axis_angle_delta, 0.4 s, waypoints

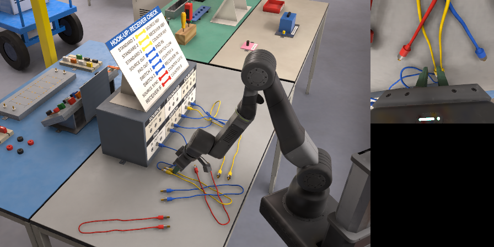R 418 363 24, 43 22 -88, -47 88 -1, 22. Camera -656 863 1136, 72 -36 -60, -44 -90 0

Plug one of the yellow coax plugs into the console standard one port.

position: 0.0 0.0 -0.6; rotation: 0.82 0.57 -0.03 0.5; gripper: 6.2
